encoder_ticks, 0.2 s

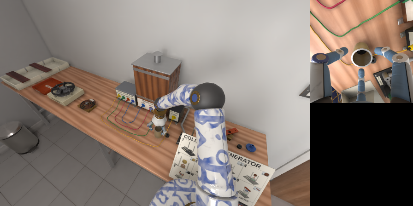R joints -1 46 24 98 -28 36 121, 547 165 881, 10 4 -99, 16 -99 -3, 73, tips 0 -45 146, 39 22 146, -38 22 146. Torso joints 579. Base. Camera 23 156 1609, 73 4 -69, 6 -100 0
2037,2567,2319,3165,1728,2456,3422,73,0,-45,146,39,22,146,-38,22,146,579,0,0,2048

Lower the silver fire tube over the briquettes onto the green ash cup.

2025,2581,2305,3167,1719,2435,3430,74,0,-45,146,39,22,146,-38,22,146,579,0,0,2048
